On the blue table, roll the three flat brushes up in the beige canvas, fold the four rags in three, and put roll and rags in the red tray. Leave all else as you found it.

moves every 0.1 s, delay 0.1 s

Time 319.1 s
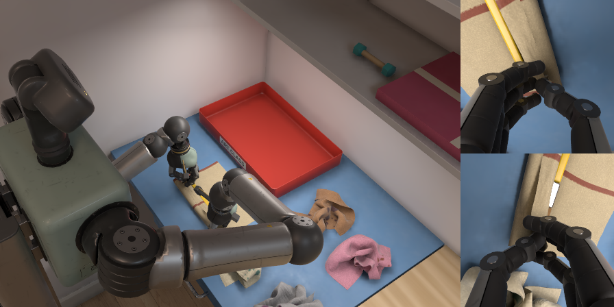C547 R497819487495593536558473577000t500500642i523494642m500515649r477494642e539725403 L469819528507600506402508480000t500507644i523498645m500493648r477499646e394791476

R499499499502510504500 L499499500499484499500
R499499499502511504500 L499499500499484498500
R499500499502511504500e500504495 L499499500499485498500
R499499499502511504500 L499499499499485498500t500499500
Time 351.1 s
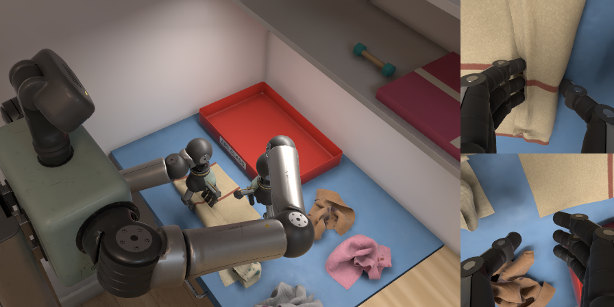C547 R529813494497598518463483591037t500472645i523527647m500527647r477527647e536728410 L482827510500600501416500445039t500536645i523479648m500479647r477479647e398790485

Lt500499500i500508499m500506500r500506500
Lt500499500i500508499m500506500r500506500
Lt500499499i500508499m500507499r500508499
Lt500499499i500509499m500508499r500508499
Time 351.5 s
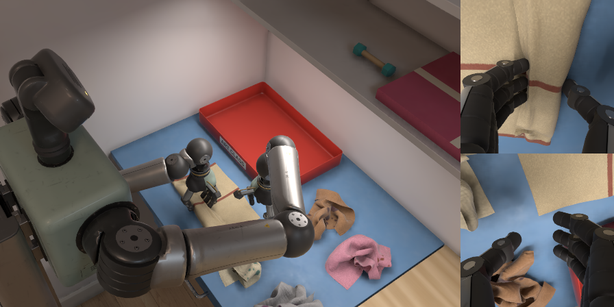C547 R529813494497598518463483591037t500472645i523527647m500527647r477527647e536728410 L482827510500600501416500445040t500540646i523483648m500483648r477482648e398790485

Lt500500499i500509499m500508499r500508499
Lt500500499i500509498m500507499r500508499
Lt500499500i500509498m500508499r500508499
Lt500499500i500509498m500507499r500508499
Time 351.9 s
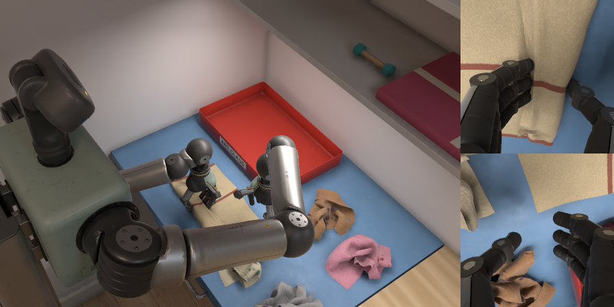C547 R529813494497598518463483591037t500472645i523527647m500527647r477527647e536728410 L482827510500600500416500445039t500545645i523489648m500488648r477488648e398790485

Lt500499500i500508499m500507499r500508499
Lt500499500i500508499m500508499r500508499
Lt500499500i500508498m500508499r500509498
Li500505498m500503498r500504498
